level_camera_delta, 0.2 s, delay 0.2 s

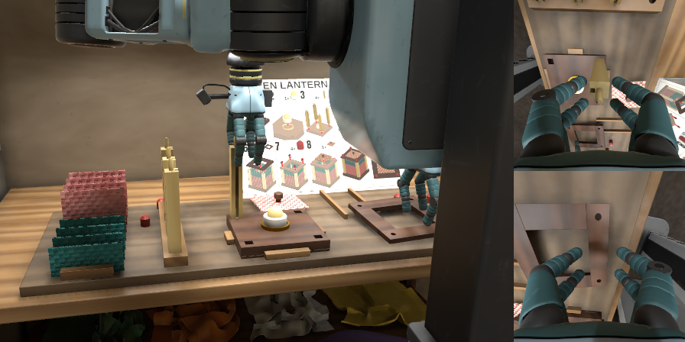R 317 346 908, -1 100 2, 33 2 -94, 46, tips 19 -31 131, 19 31 131, -19 31 131, -19 -31 131. L -21 250 952, -1 100 0, -23 0 97, 33, tips 18 25 131, 19 -25 131, -19 -24 131, -19 24 131. Base. Camera 414, 0 28 96, 100 0 0

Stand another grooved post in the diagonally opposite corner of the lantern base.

R500500500t500499500i500500500m500500500r500500500 L491436494500500500499t500500500i500500500m500499500r500500500
